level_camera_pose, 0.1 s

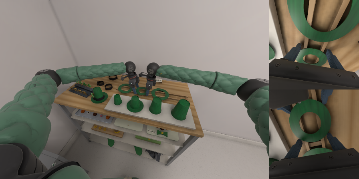R 111 498 573, -7 100 2, 25 0 97, 80. L 16 501 597, 25 97 -6, 24 0 97, 80. Base. Head 14 39. Camera 519, 0 64 77, 100 0 0
R528625393493600502525500597080 L504625399525597494524500597080 B500500500 E500500

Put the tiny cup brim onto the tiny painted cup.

R527622393492600502524500597080 L505623399525597494525500597080 E501500
